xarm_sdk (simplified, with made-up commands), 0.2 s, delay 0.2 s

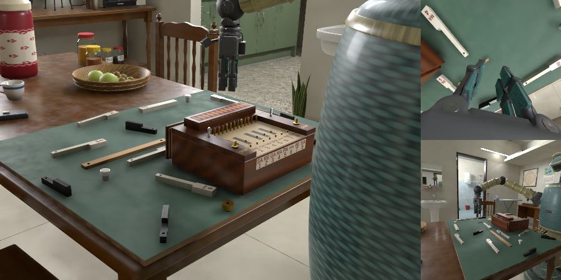R 791 -402 131, -1 1 -100, 58 -82 -1, 34. Base. Camera -169 682 508, 64 -68 -36, -72 -70 3
arm.set_servo_cartesian([790.9, -401.9, 130.7, -179.4, 0.1, 35.3])
arm.set_gripper_position(255)
base.move(0.0, 0.0, 0.0)

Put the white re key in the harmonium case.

arm.set_servo_cartesian([862.2, -488.7, 103.3, -180.1, -0.3, 12.6])
base.move(0.2, 0.0, 0.0)
